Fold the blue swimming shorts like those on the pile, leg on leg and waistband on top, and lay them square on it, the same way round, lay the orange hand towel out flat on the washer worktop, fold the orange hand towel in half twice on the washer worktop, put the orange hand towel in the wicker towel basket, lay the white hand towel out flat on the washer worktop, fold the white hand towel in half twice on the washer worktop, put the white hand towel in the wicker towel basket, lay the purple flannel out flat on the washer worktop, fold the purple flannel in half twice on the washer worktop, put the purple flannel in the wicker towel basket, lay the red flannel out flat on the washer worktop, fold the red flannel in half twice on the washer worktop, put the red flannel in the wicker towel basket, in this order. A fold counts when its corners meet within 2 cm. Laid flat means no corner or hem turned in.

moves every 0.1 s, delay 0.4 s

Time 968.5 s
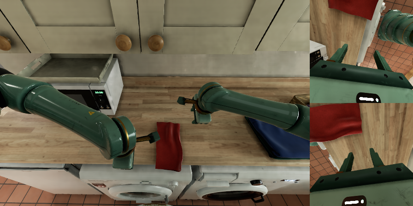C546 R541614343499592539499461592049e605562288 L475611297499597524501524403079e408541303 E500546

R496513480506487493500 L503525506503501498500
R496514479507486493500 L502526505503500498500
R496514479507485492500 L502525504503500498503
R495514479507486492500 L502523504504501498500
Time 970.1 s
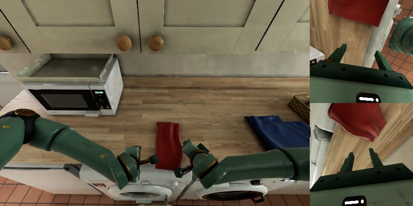C546 R535635313501573569425455549046e604579278 L479643303508587548501548412089e409570295 E500546

R494510483507490487500 L502507500507500499500
R494509483507490487500 L502506500507501499500
R494509484506490487500e486512498 L503506500507501499500
R493509485506490487500e486511499 L503506500507501499500
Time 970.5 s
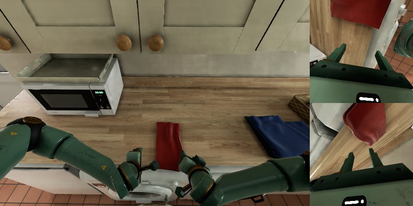C546 R533640306501566575411466531046e600585276 L480647303510582556501556417089e410575292 E500546

R494511487506490487500e486511498 L503507500506500499500
R495512490506491487500 L504509500506500499500
R496514494507491488500 L505511499507501499500
R497516498506493491500 L506513497508501499500e512513493
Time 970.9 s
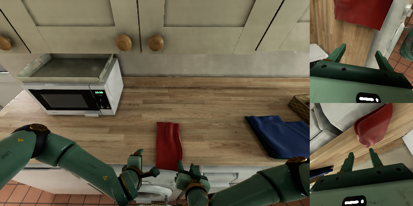C546 R531644300501559581404479516046e596589274 L481650303512577563501564423089e411578291 E500546

R497516502505496495500 L506515495508501500500
R496514504504498498500 L507514493508501500500
R497512504503499499500 L506513492507500499500
R498506502 L504507495
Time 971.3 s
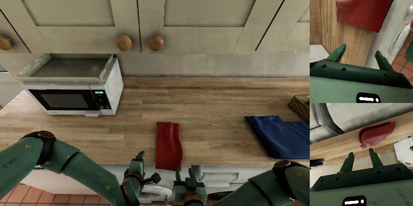C546 R528651296500549587400498501046e589594273 L483655303513568572501572431089e416585287 E500546

L501502498
R500500500
hold
hold
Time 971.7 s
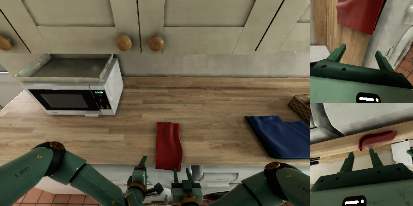C546 R527656298499545589400500499046e585596273 L485660301514561578501578438089e420591283 E500546

R500501502
R499503506
R499505510
R500505512
R500505511
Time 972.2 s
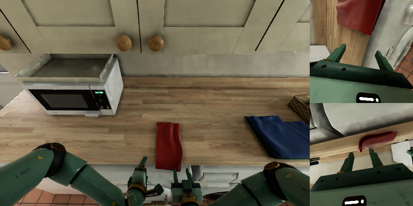C546 R527656298499545589400500499046e585596274 L485660300514562577501578438089e420591283 E500546

R500505509500500500497
R500503507
R501502505
hold
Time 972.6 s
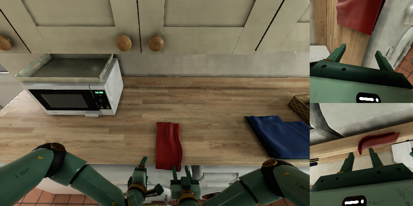C546 R527658302499545589400500499046e584595276 L485660300514562577501578438089e420591283 E500546

R500500500
hold
hold
hold
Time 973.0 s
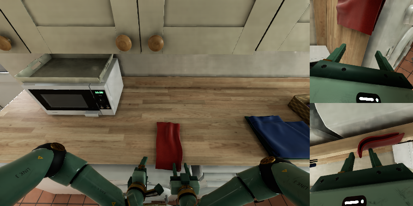C546 R527660305499545589400500499043e583595277 L485660300514562577501578438089e420591283 E500546

hold
R500501500500500500494
R499502499500500500486
hold
R500501500500500500490
R500501500
hold
R500500499
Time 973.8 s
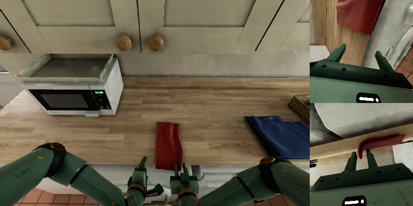C546 R527660305499545589400500499029e583595276 L485660300514562577501578438089e420591283 E500546

R500500500500500500491
hold
R500500500500500500497
R500500499500500500495
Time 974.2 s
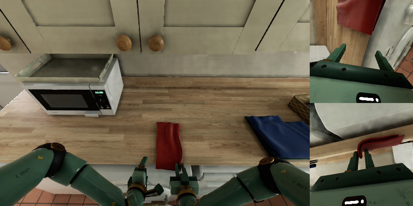C546 R527661305499545589400500499019e582595276 L485660300514562577501578438089e420591283 E500546

hold
hold
hold
R500500500500500500490
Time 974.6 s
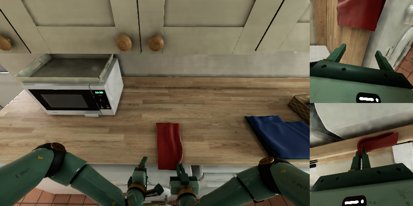C546 R527661305499545589400500499005e582595276 L485660300514562577501578438089e420591283 E500546

hold
hold
hold
hold
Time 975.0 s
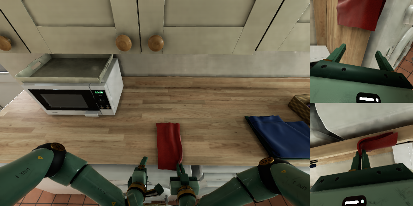C546 R527661305499545589400500499005e582595276 L485660300514562577501578438089e420591283 E500546

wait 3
R501499500499502504500e501498503
R501499500498503509500
R501500500497503513500
R501500500496504515500
R502500500495504516500
R501500500496504516500
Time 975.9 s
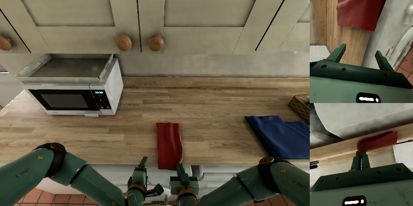C546 R527660305498546589400494501005e583595277 L485660300514562577501578438089e420591283 E500546

R501500500496504516500
R501499500496504517500
R502499500496504517500e510492503
R502500499495504516500
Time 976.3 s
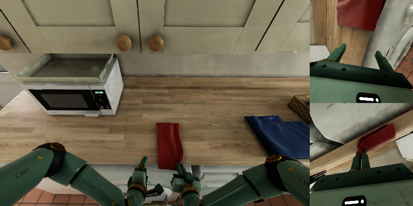C546 R527660305492551586404472508005e587592277 L485660300514562577501578438089e420591283 E500546

R502501500495504516500
R501500500496504517500
R501500499496504517500
R501500499496504516500
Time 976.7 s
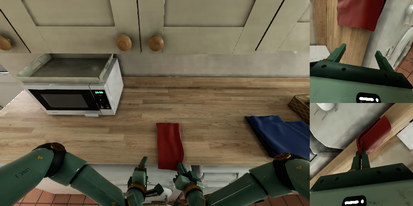C546 R528660305485554583414451516005e592589278 L485660300514562577501578438089e420591283 E500546

R502500500496504516500
R502500499495504516500
R502500499495504516500e508495498
R502500500496505517500
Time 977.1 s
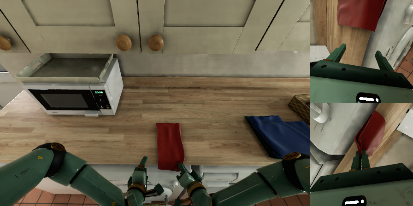C546 R529660305477554581430433525005e596588276 L485660300514562577501578438089e420591283 E500546

R502500500496505517500
R502500499496504516500
R502500499496504516500
R503500499496504516500e506497497
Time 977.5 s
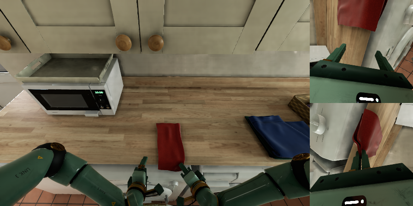C546 R529660305469553579450420534005e600586275 L485660300514562577501578438089e420591283 E500546

R502500499496504516500
R502501500496504516500
R502501500496504515500
R502500499496503512500
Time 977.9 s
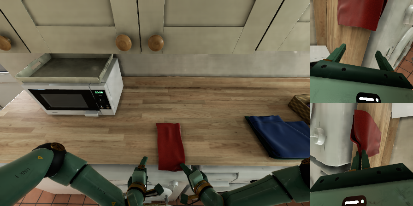C546 R530660304462550578472413542005e603585273 L485660300514562577501578438089e420591283 E500546

R502500499497502509500
R501500500498502507500
hold
hold
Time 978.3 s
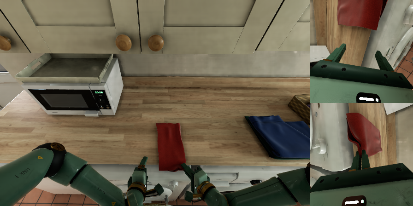C546 R531661304456546577493413548005e605585270 L485660300514562577501578438089e420591283 E500546

hold
L506502499501500500500
L513504497502500500500
L519505496503500500500e520509494
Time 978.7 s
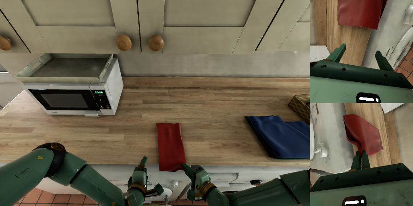C546 R531661305454544577499413550005e606585270 L485660300514562577501578438089e420591283 E500546

L523506496503500500500e524510494
L525507497503500500500e526510493
L526508499
L523508504
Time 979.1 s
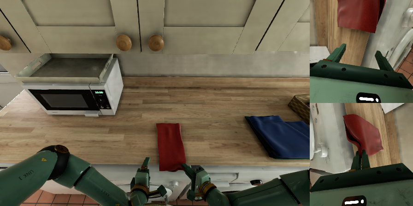C546 R531661305454545577499413550005e606585270 L490662300514560579501580440089e425594281 E500546

L519508508
L514506516
L510505521
L505502521e509491510
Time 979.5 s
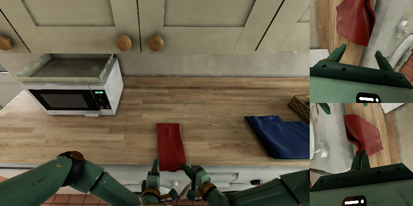C546 R531661304454545577499413550005e606585270 L501665300514557581501582442089e435597279 E500546

L503500518
L500499514
L499498510
hold
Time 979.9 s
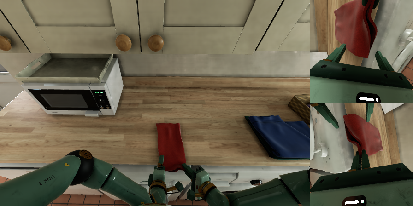C546 R531661304454545577499413550005e606585270 L505668308514557581501582442089e441595281 E500546

hold
hold
L500497500
L500494500
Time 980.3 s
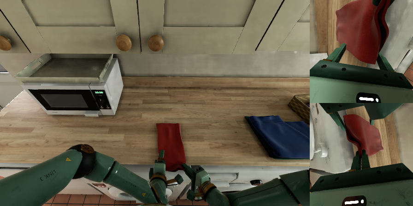C546 R531661304454545577499413550005e606585270 L505667313514557581501581442089e441593284 E500546

L499492500
L499490499
L500488498
L501488497
L500489497
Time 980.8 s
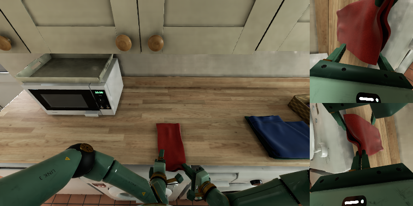C546 R531661304454545577499413550005e606585270 L505665313514558581501581442089e440592284 E500546

L500489498
L500489498e498496504
L500489498
L500491498
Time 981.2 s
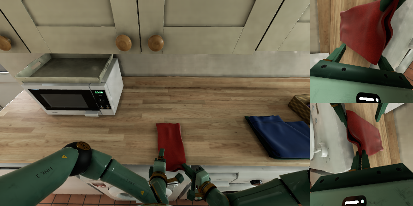C546 R531661304454545577499413550005e606585270 L505661312514558581501581442089e438592285 E500546

L500492498
L500494498
L500496499
hold
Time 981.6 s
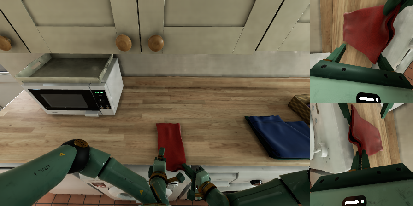C546 R531661304454545577499413550005e606585270 L505656311514558580501581442089e437590286 E500546

L500499500
hold
hold
L500500497500500500491
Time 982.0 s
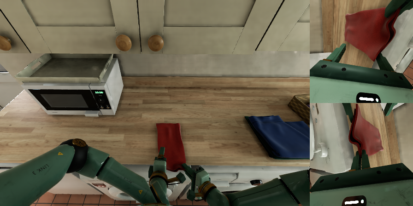C546 R531661304454545577499413550005e606585270 L505654310514557581501581442089e436590286 E500546

L500501495500500500483
L500501494
L500502494500500500490
L500503494
L500503495500500500489
L499503495
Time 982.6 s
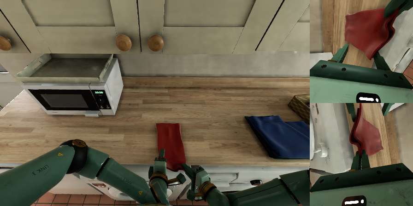C546 R531661304454545577499413550005e606585270 L505654309514557581501581442072e436591285 E500546

L499503495500500500489
L500504495
L500505495500500500489
L500505495
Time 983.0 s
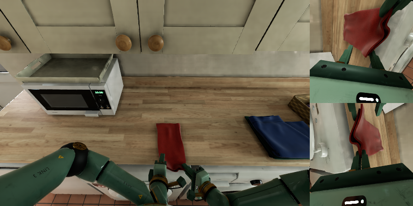C546 R531661304454545577499413550005e606585270 L505655307514557581501581442051e436593284 E500546

L500505496500500500490
L500505496
L500504496500500500491
L500504497e503500501
